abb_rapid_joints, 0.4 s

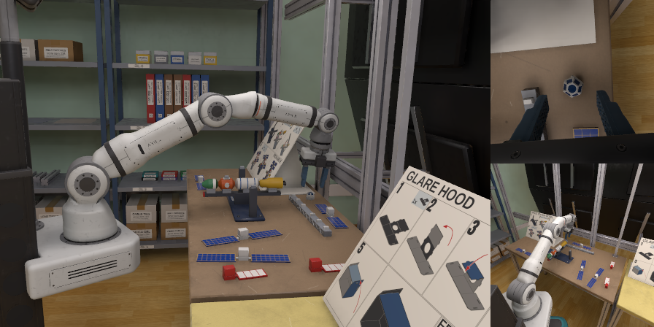R joints 19 57 45 11 81 -81, 749 -198 60, 2 19 -98, 86 -50 -8, 55. Torso joints 357. Base. Camera -297 -1170 429, 60 77 -21, 79 -61 2
MoveAbsJ [19.4,56.6,44.9,11.1,81.1,-81.1], vmax, fine, tool0;
g_MoveTo 55.5;
Set_torso [357.0];
Set_base [0.0,0.0,0.0];

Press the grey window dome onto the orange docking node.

MoveAbsJ [19.7,60.1,38.8,11.8,86.2,-110.1], vmax, fine, tool0;
